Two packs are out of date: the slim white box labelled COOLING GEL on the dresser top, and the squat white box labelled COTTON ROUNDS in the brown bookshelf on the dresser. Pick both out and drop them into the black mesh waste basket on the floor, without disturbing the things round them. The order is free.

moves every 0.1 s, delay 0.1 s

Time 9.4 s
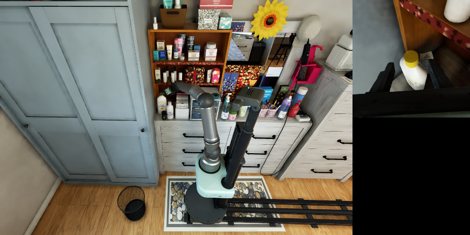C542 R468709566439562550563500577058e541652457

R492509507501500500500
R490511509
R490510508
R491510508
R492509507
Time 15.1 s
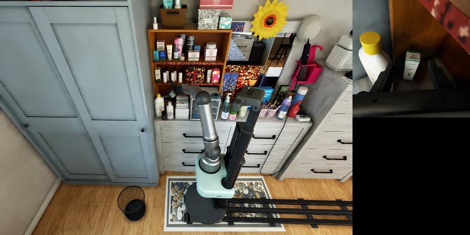C542 R472720577431556546542480588057e538657469

R488522511501498497500
R487526510
R488525503
R491523498
hold
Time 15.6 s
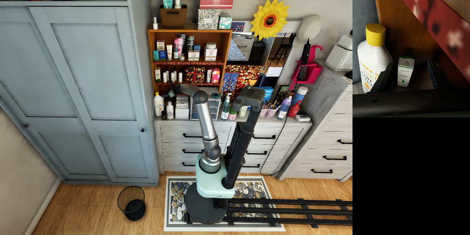C542 R468725582429555544540480589057e534660476

hold
hold
hold
hold
R501500500
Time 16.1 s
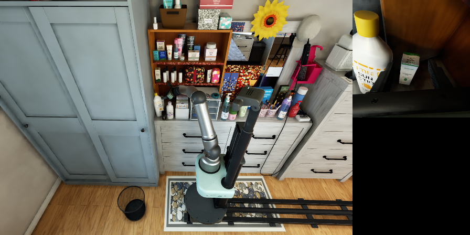C542 R467727582431557544539478589058e533661476

hold
hold
hold
R502498501500502501500
R504496501499504502500
R506495501498505502500
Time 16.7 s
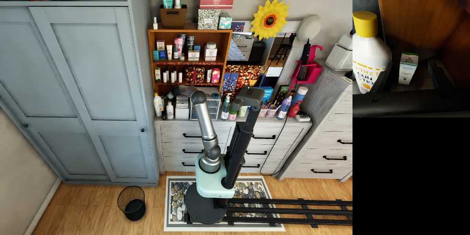C542 R467727582431557546541479589058e533661475

R506495501498506502500
R507494500498507503500
R509493499498507504500
R511491497498508504500
R512489495498508504500
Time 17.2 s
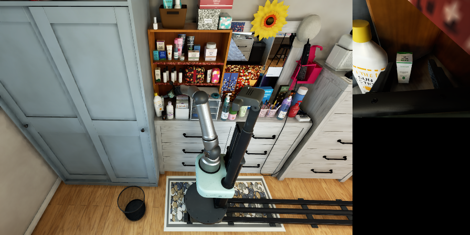C542 R472723582434555552553485583058e536659472

R512488491498506504500
R512487488497505504500
R509484483497502503500
R506483480497499502500
R501484478497497502500
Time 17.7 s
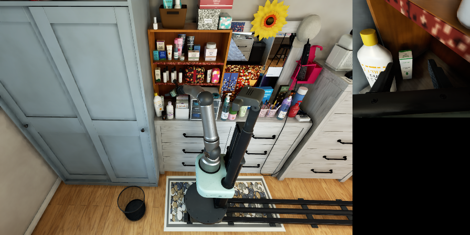C542 R478715576435553555561493579058e542654464

R495484476497496501500
R490484476496495500500
R489486477496495500500
R489488480497496500500
R490490483498496500500
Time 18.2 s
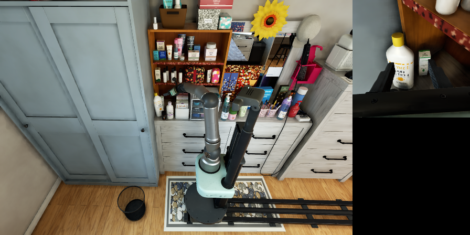C542 R474707563430555546555499584058e547651455

R494494490
R498498497
hold
hold
hold
R491503505499501500484
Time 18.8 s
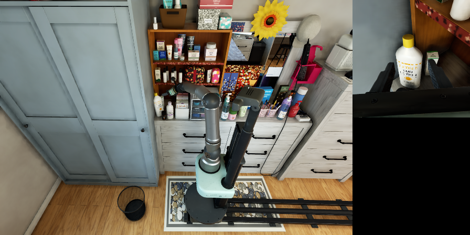C542 R472705559429556543552500585058e549650453

R482506510497501500500
R476508512496501500500
R477507513497502500500
R477507513497502500500
R478507512497502501500
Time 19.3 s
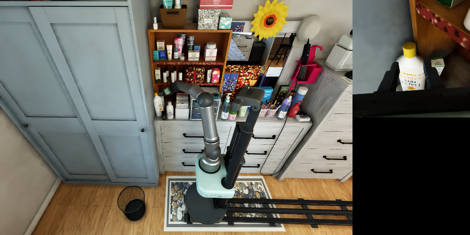C542 R462708565431558542554504584042e541653459

R483506509
R488505506
R491505505500500500500
R492506505
R493506504
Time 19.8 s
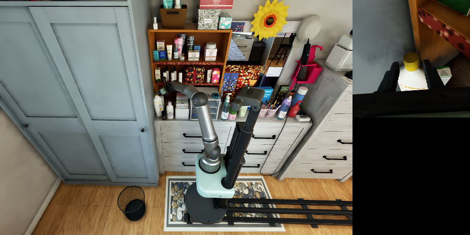C542 R454712569431559541555506583042e534657465

R494506504
R493505504
R494505504
R496504502
R499501501
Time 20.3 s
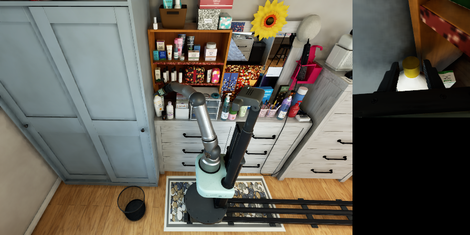C542 R450715571431559541555506583042e531659468

R500499500
R500499500500500500474
hold
hold
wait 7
R501499498501501501500
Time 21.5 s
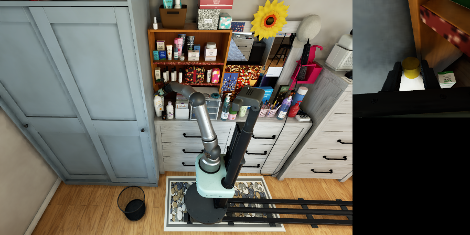C542 R450715571431559541555506583033e530659468

R503498495502501502500
R506498492503500503500
R508498492504500504500
R510498490505500505500
R510498489506500505500
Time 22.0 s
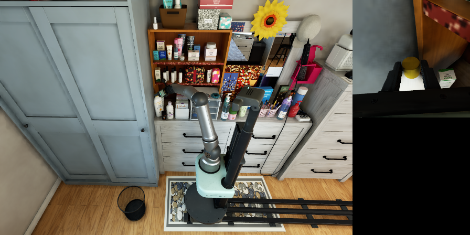C542 R452714568429554545556505583033e535656465

R510499489506500504500
R509499490505500504500
R508499490505500504500
R507499491505499504500
R505499494504499503500
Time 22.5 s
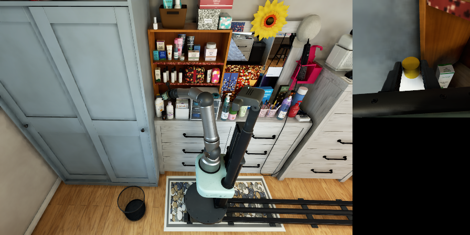C542 R457714563424542550556501583033e542653460

R504497496502500502500
R501495497
R499495498500499501500
R497496497500497501500
R497497496500495500500
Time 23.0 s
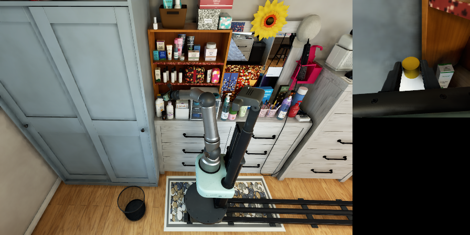C542 R459712561423538550555500584033e544652459

R495498495501494500500
R494499494501493501500
R494498494500493501500
R495498494500493500500
R496499495500494500500
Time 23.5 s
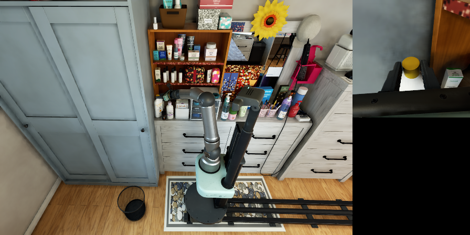C542 R456712558417538541545500589033e543653460

R497499497500496501500
R498499498
R499499499500499500500
hold
hold
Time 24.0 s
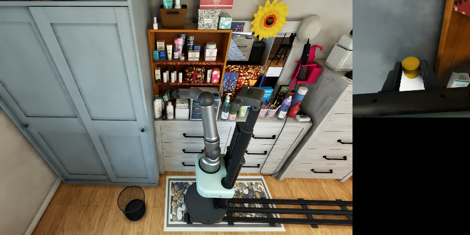C542 R454712556414538535538500592033e542653461

hold
R500501499
R500504500
R500504500
R500503500
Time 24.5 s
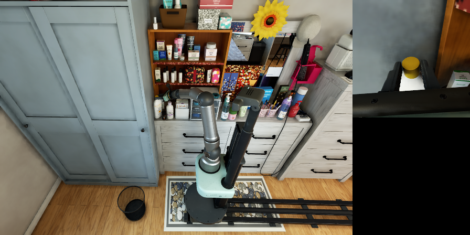C542 R454713556415538535538500592033e542653462

hold
R500501500
hold
R500500500500500500522
hold
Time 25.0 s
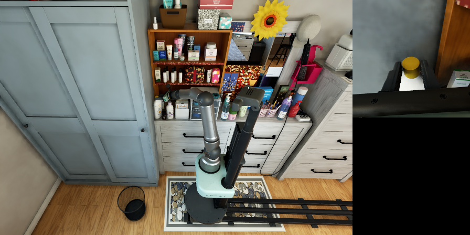C542 R454714556414538535538500592034e542654462

hold
hold
R502500499
R507497497
R513493494
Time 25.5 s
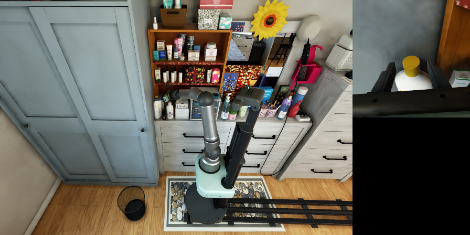C542 R455714556414538535538500592055e542654462

R516491493
R517491495
R519493500499503498500
R520494504498505496500
R520496508498506495500
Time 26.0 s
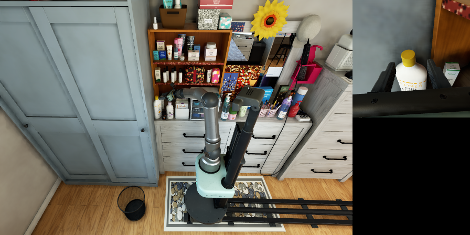C542 R464709554416540538541500591055e547651456

R519498511498507495500
R517499510498506496500
R513499508498505496500
R508500505
hold
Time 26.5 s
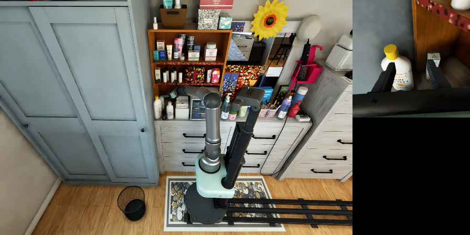C542 R473708559424548544550500586055e550650454

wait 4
R499501500
hold
hold
hold
R496502509501501501497
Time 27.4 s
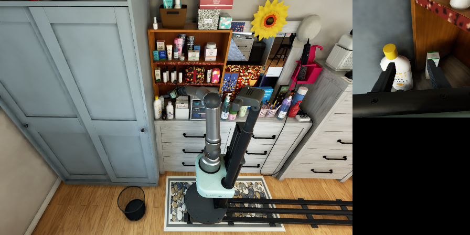C542 R473709559424548545550500586055e550650454

R492503518502503502500
R490505523502504503500
R490505522502503503500
R490506522502503503500
R491506521503504503500
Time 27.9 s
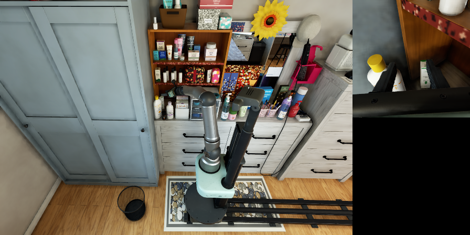C542 R468711569425543550555499584052e545653461

R491508519503504503500e493506516
R491510518502503502500
R493511517502503502500
R493511515502503502500
R494512514502503502500
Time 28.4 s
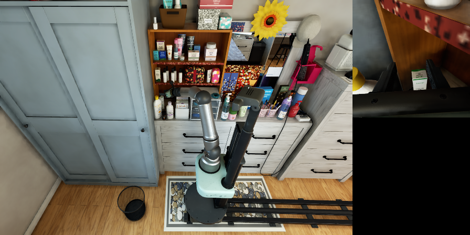C542 R464716579426538556560499580052e539656469

R495514512502503501500
R496514510501503501500
R497513508
R498508505500501500500
hold
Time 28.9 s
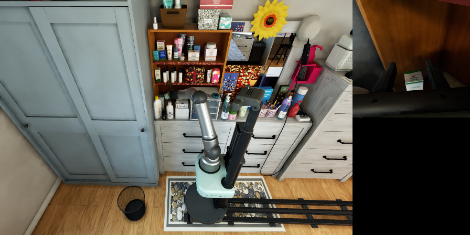C542 R461723585428535560564498577052e534660475

hold
hold
R500507502500501500500
R499513504499502500500
R499516504498502499500
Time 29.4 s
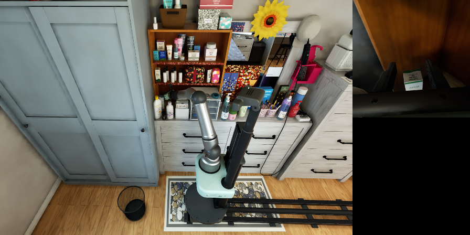C542 R461725586429535561565498576052e533661476

R500515502497502498500
R501516500495501496500
R501516498493500495500
R501513498492500495500
R500509498492499496500
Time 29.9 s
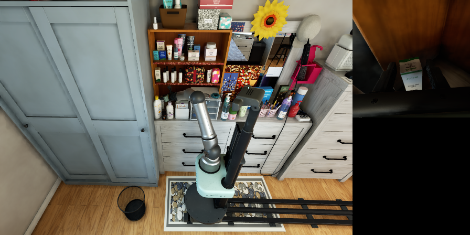C542 R461734586433545558566501575052e532663479

R501505499495499497500
R501501500
hold
R500500500500500500472
R500500500
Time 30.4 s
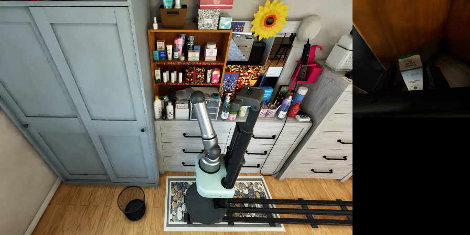C542 R461736586434551555565503576051e532663480

hold
hold
R500500500501500500500
R500497501504501501500
R501494503507501501500
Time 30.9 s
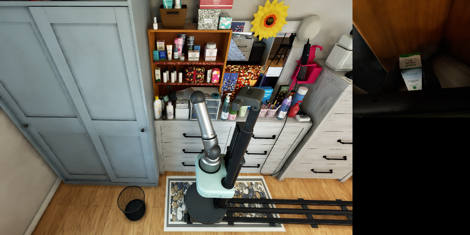C542 R461736586434550556566502575035e532663480

R502493504507501501500
R503492504506502501500
R502490501505502501500
R501488498503502501500
R501492499
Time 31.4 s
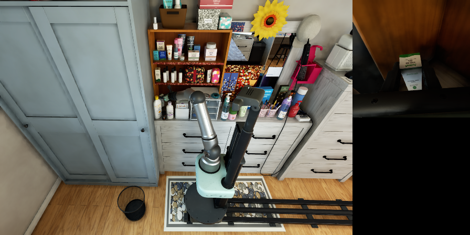C542 R462731587435542563568495573035e532662478

hold
hold
R500499500
hold
R500498499
R501492495501501500500
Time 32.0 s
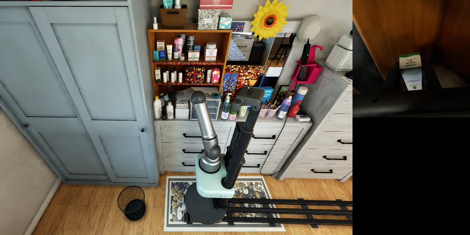C542 R462729587435542564568495573035e532662477

R502486491
R503484488500499499500
R504484488
R505485488501499499500
R505486488501498498500
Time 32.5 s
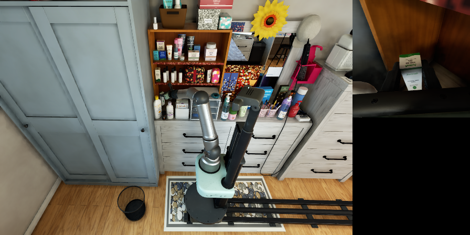C542 R464722581435542564568494573035e536658471

R505486489501498498500
R506485490501498499500
R506486490501497499500
R506487490501497498500
R505487490501498498500
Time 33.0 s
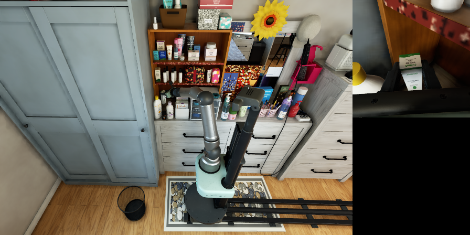C542 R467714576434542562565490576035e542654465

R505485490501498499500
R506485491501497499500
R507485491501496498500
R507484491501496498500
R506484491501496498500
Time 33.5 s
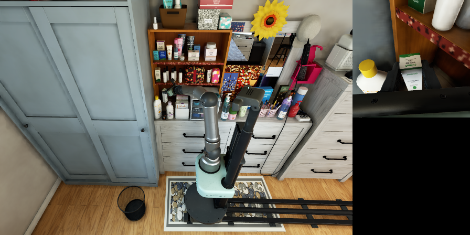C542 R471706570432543559560486579035e547652458

R504489494
hold
hold
hold
R504491495500498499500
R508482490500496498500
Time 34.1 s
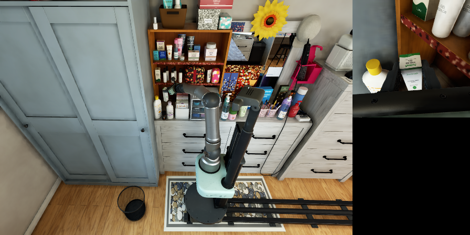C542 R472702568431544557557485580035e549651455

R511477486500494498500
R510477486500494497500
R511475483498494497500
R511476479496494497500
R510478476494495496500
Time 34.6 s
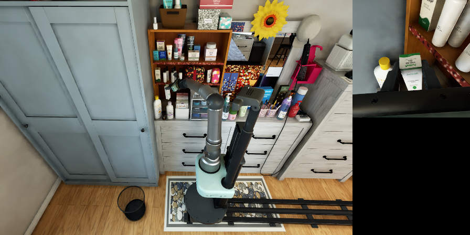C542 R478690561428548550548483586035e554649449

R508480472492497495500
R507482466489498494500
R507485460487498493500
R507496455489493491500
R507509450491487489500
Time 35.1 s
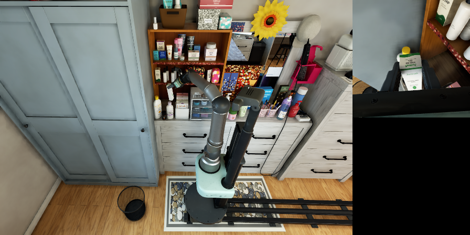C542 R483680544431563536542494591035e561648440

R498528448494486489500
R487543449496488490500
R480551452497490492500
R478553457497492494500
R476554459498494494500
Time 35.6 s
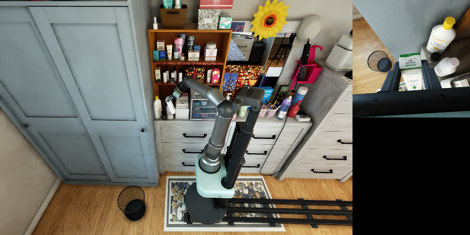C542 R480697516439578515521498598035e566649432

R475554461499495495500
R475554463499495496500
R474555465499495496500
R473555466499496496500
R474555467499497497500
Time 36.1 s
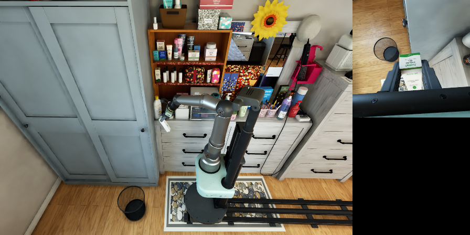C542 R467727495445583507510498599035e563648434

R474555468500497497500
R473556469500497497500
R472556469500497498500
R472557470499497499500
R472557472499497499500e450516530
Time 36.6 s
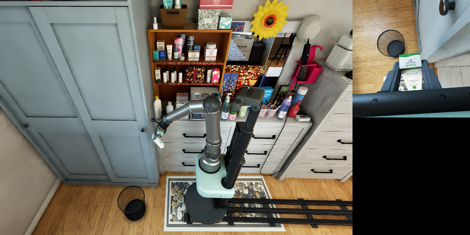C542 R452758477450586504504498600035e545650445

R472557473500498498500e447522530
R471557474500498499500
R470558474500498500500
R471559475500498499500
R471559476500498499500
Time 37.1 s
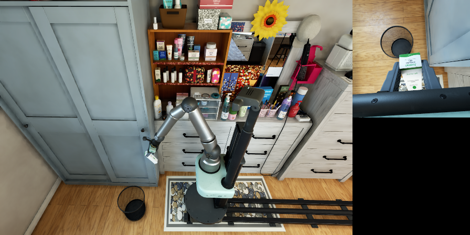C542 R437791461452588501500499600035e514663460

R471559478500498500500
R471560479500498501500
R471560479
R471561480500498501500
R471561482500498501500
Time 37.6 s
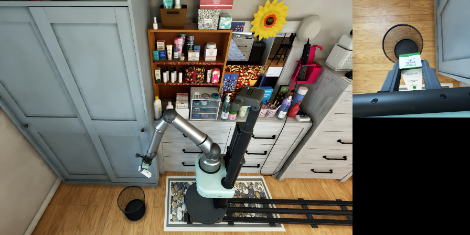C542 R421824448453588499496499600035e485690463

R471561483500499501500
R472562483500499502500
R472562485500498503500
R471562487500498503500
R472562487500498503500
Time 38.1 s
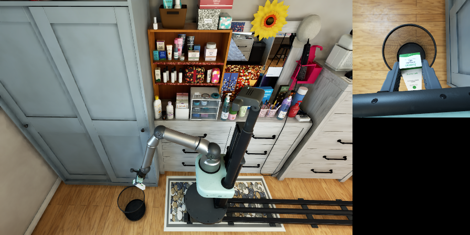C542 R406858437451587497493499600035e469726460

R472563490500499503500
R473562491500499503500
R476557493500498504500
R479550496500499504500
R483537498500499503500
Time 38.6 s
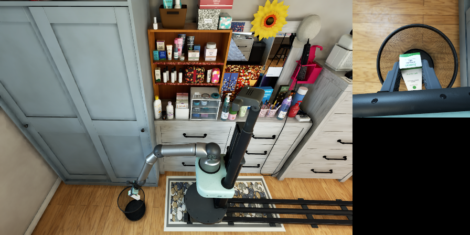C542 R392892430447585495490499599035e468765449

R489524498
R494511501
R497502501500500501500
hold
hold
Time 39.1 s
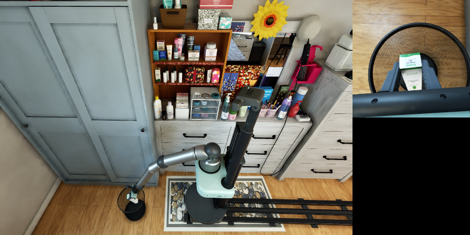C542 R387904429445583495489499599035e473783441

hold
hold
hold
R500500501
hold
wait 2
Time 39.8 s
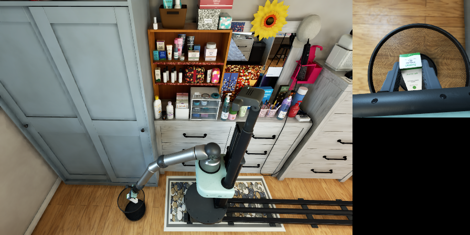C542 R387904430444583494489499599035e473783442

R500500500500500500540
hold
hold
hold
hold
hold
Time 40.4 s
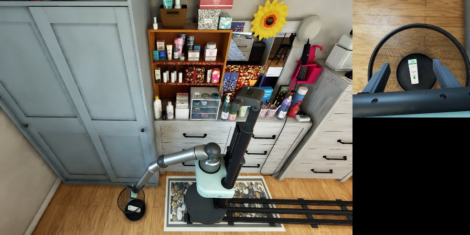C542 R387904430444583494489499599075e473783442

R502494498500499499500
R506484495500498498500
R512472493500497497500
R519460493500496495500
R522451496500496495500e487434513
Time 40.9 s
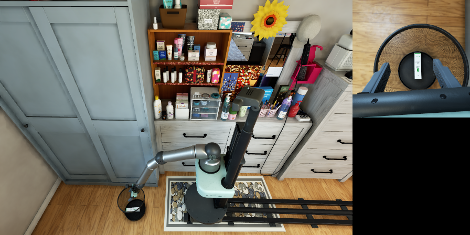C542 R390897428447584493486499599075e469772446

R525447500500496495500
R527446503500496496500
R527446507500497497500
R528447510500497497500
R528447512500497498500
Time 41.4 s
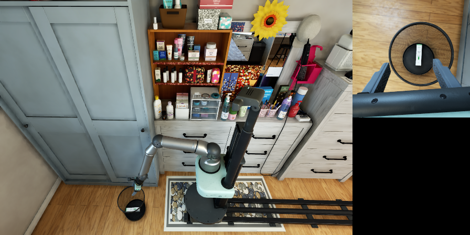C542 R403868428453588490479500598075e467736456

R527447515
R527448516500499499500
R527448518500499499500
R526448519e530448512
R526449521500499500500e533450510
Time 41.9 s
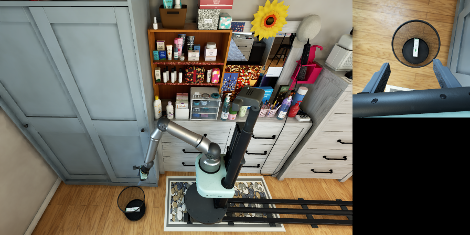C542 R418839437455588489476500597075e478706467

R526450521
R526450523499500501500
R526450524499501501500
R525450525499501501500
R524450525499501502500
